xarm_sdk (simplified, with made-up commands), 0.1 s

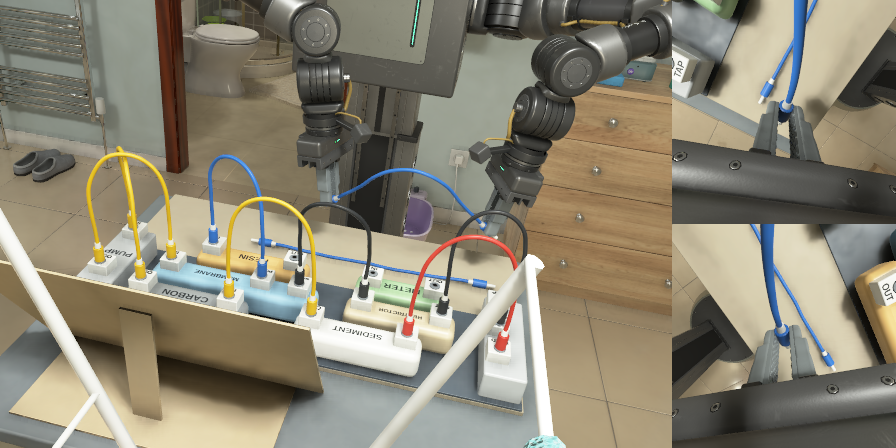R 457 7 124, 4 17 -99, 96 -27 0, 14. L 445 290 124, 6 -17 -98, -94 -34 0, 13. Base. Camera 1370 210 648, -83 -17 -53, -25 96 9
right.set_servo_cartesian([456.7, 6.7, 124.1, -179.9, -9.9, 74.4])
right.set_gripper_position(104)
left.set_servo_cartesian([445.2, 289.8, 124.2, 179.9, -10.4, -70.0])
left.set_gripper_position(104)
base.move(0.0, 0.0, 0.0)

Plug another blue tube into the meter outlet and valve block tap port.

right.set_servo_cartesian([480.5, 44.0, 129.5, -180.1, -18.9, 70.4])
right.set_gripper_position(0)
left.set_servo_cartesian([470.7, 300.1, 129.6, 179.7, -19.2, -65.9])
left.set_gripper_position(3)
